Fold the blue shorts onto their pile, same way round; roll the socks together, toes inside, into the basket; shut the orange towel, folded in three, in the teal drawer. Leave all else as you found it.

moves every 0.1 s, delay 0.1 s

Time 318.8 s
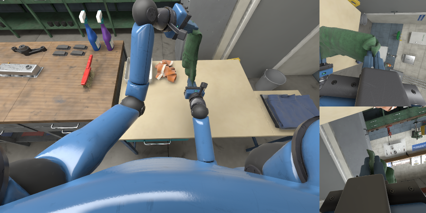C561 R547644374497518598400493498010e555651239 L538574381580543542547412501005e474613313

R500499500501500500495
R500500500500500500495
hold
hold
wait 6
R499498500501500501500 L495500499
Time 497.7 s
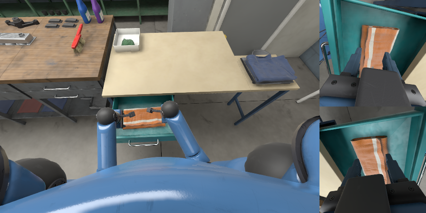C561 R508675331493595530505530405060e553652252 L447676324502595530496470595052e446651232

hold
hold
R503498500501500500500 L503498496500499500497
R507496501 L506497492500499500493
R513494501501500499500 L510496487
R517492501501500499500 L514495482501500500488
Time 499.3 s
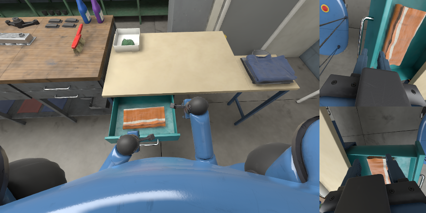C561 R539663335497592539505539408060e555652246 L471676295499594533495467594027e425645216

R526493505503500499500 L512516491
R524494504503500499500 L508521496
R520494504 L505525499
R516495503501500500500 L504526500500500499497
R512497503501500500500 L502521500
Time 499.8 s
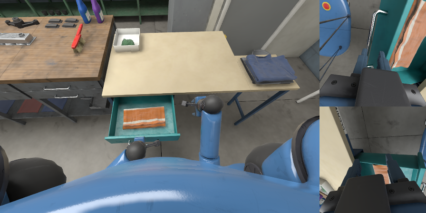C561 R552660337498590543505543410060e554652246 L477687291498595533495467594027e419644220

R508498502 L501515500
R504499501501500500500 L500508499
hold
L500500500
hold
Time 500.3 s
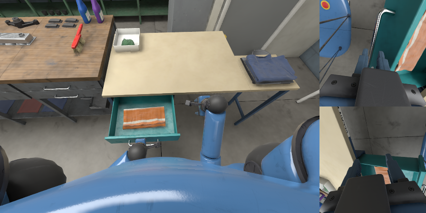C561 R555659338497590544505544410060e554652246 L477693291498595533494467594024e418644219

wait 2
L500502500
L500504501
L499507503
L500510504
L500513504500501500500
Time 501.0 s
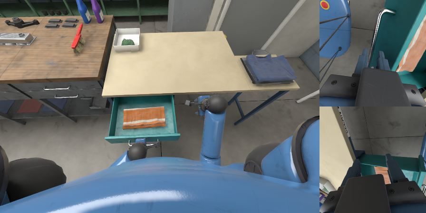C561 R555659338498590544505544410060e554652246 L477695292498595533495467594024e419644219

L500514504
L500513504
L500511503
L499508502
L500505502
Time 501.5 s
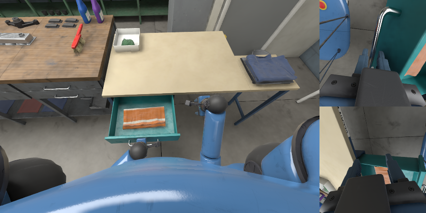C561 R555659338498590544505544410060e554652246 L477702294499595532495468594024e421644219

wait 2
L500500500
hold
L500500500500500501476
hold
L500500500500500500500
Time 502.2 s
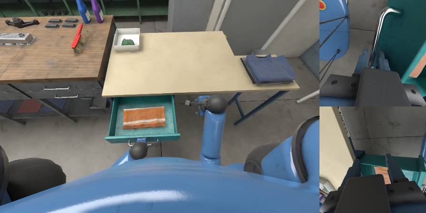C561 R555659338498590544505544410060e554652246 L477703295498595533496467594024e421645219

hold
hold
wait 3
L500499501
L499499504501500500500
L499499509502500500500
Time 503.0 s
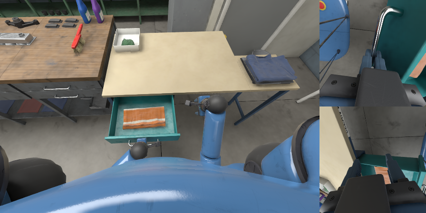C561 R555659338498590544505544410060e554652246 L477703295498595532496468594011e421645219

L499499514504500500500
L499499519505500500500
L499499522505500500500
L499499524506500500500
L498499524506499500500
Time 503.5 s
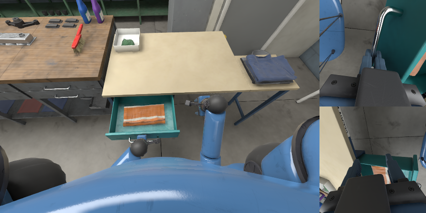C561 R555659338498590544505544411060e554652246 L477703301498593537496463593011e424646220

L498499523506499500500
L498499523506499501500
L498499523506499501500
L499499524506500500500
L499499524506500500500
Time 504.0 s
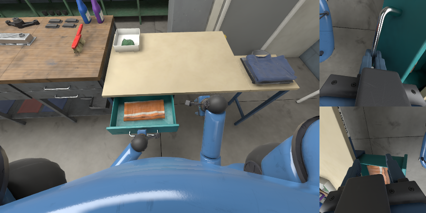C561 R555659338498590544505544411060e554652247 L476703312498589545496455589011e428647222

L499499524506500500500
L499499523506499500500
L498499523506499501500
L498499524506499501500
L499499524506499500500
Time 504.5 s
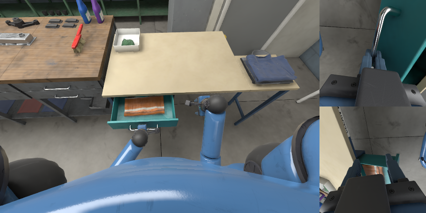C561 R555659338498590544505544411060e554652247 L476703322497585552496448585011e433649224

L499499523506500500500
L499499523506500500500
L499499524506500500500
L499499524506500500500
L499499523506500500500
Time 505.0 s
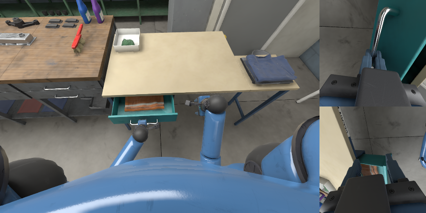C561 R555659338498590544505544411060e554652247 L475703332497580559496441580011e436650228

L499499523506499500500
L499499524505499500500
L499499524505499500500
L499499524506500500500
L499499524506500500500
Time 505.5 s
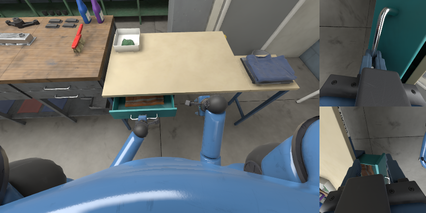C561 R555659338498590544505544411060e554652247 L475703342497575566496434575011e440651232

L499499523506500500500
L499499523506500500500
L499499523505500500500
L499499523505499500500
L499499524506499500500
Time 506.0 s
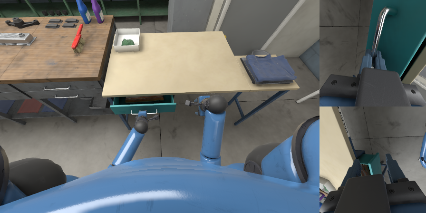C561 R555659338498590544505544411060e554652247 L474703352497570572497428570011e443652237

L499499524505500500500
L499499523504500500500
L499499523504500500500
L499499522504499500500
L499499521504499500500
